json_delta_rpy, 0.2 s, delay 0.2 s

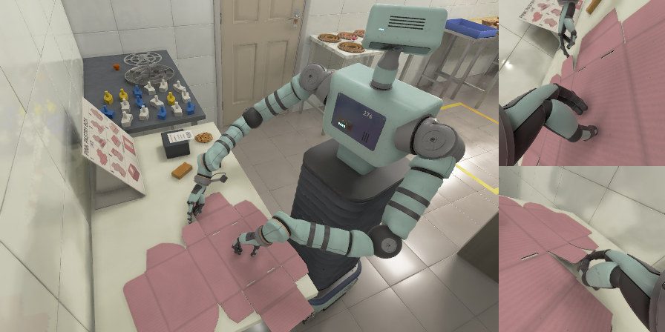R 579 -204 17, 4 35 -94, 97 22 12, 0, tips 27 65 79, 23 91 101, 4 34 54. L 518 25 15, 9 7 -99, -64 76 -1, 30, tips 12 -17 104, 18 -59 105, 4 -61 105. Base. Camera 830 433 871, -44 -60 -67, -83 56 5

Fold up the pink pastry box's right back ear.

{"right": {"position": {"x": -0.6, "y": 19.7, "z": 15.5}, "rotation": {"roll": -1.7, "pitch": -0.1, "yaw": -0.2}, "index": {"index_x": 1.0, "index_y": -0.2, "index_z": 0.1}}, "left": {"position": {"x": -0.3, "y": 0.4, "z": -0.8}}}
